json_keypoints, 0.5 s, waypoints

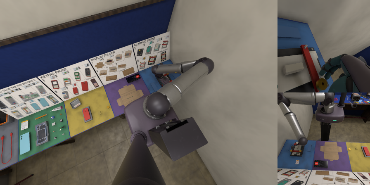R 295 -281 58, -3 -2 -100, -72 -69 3, 39, tips 15 20 124, 23 74 125, 6 74 125, -10 41 65, -22 40 59. Base. Camera -7 130 931, 33 -14 -93, -39 -92 0
{"arm": {"points": [297.9, -278.2, 178.3, 316.0, -260.5, 57.4, 273.5, -301.1, 59.4], "thumb": [15.2, 20.1, 123.9], "index": [23.4, 74.0, 125.1], "middle": [6.3, 73.9, 125.4], "ring": [-9.6, 40.8, 65.3], "little": [-21.8, 39.8, 59.1]}, "base": [0.0, 0.0, 0.000]}

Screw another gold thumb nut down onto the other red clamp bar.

{"arm": {"points": [290.6, -275.6, 178.8, 279.6, -252.8, 57.9, 303.3, -306.5, 59.8], "thumb": [15.3, 20.2, 123.9], "index": [23.4, 73.9, 125.1], "middle": [6.3, 73.8, 125.4], "ring": [-9.7, 39.8, 65.7], "little": [-20.9, 38.9, 59.8]}, "base": [0.1, 0.2, 0.000]}
